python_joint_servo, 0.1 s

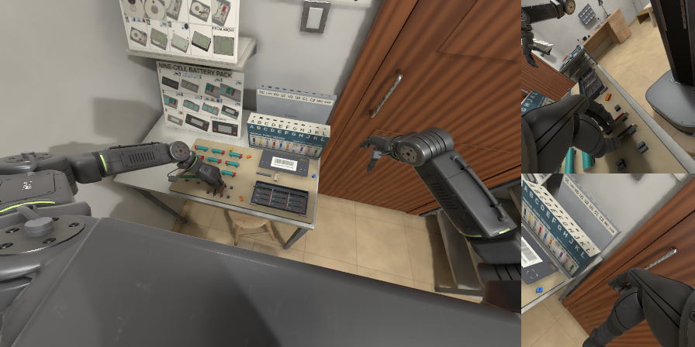R joints 28 52 -32 112 41 -71 30, 527 -263 215, 0 0 -100, 99 14 0, 81, tips 13 -10 103, 18 89 104, 3 89 105, -11 90 102, -24 88 86. L joints 45 65 -82 94 111 -46 -86, 385 266 55, 0 0 -100, 3 100 0, 16, tips 12 -25 104, 20 -54 105, 5 -54 105, -8 -34 56, -18 -33 50. Torso joints 842. Base. Head 12 60. Camera 119 14 696, 49 10 -87, 21 -98 0
right.servo_j([0.493, 0.908, -0.551, 1.949, 0.724, -1.243, 0.524])
right.gripper.move(0.081)
right.move_thumb(0.013, -0.010, 0.103)
right.move_index(0.018, 0.089, 0.104)
right.move_middle(0.003, 0.089, 0.105)
right.move_ring(-0.011, 0.090, 0.102)
right.move_little(-0.024, 0.088, 0.086)
left.servo_j([0.781, 1.133, -1.437, 1.637, 1.942, -0.805, -1.499])
left.gripper.move(0.016)
left.move_thumb(0.012, -0.025, 0.104)
left.move_index(0.020, -0.054, 0.105)
left.move_middle(0.005, -0.054, 0.105)
left.move_ring(-0.008, -0.034, 0.056)
left.move_little(-0.018, -0.033, 0.050)
torso.move(0.842)
base.move(0.000, 0.000, 0.000)
head.move(0.211, 1.046)

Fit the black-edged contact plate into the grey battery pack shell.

right.servo_j([0.494, 0.907, -0.551, 1.948, 0.724, -1.243, 0.523])
left.servo_j([0.756, 1.101, -1.437, 1.589, 1.950, -0.792, -1.534])
left.gripper.move(0.008)
left.move_thumb(0.012, -0.029, 0.104)
left.move_index(0.020, -0.049, 0.105)
left.move_middle(0.005, -0.048, 0.105)
left.move_ring(-0.008, -0.033, 0.056)
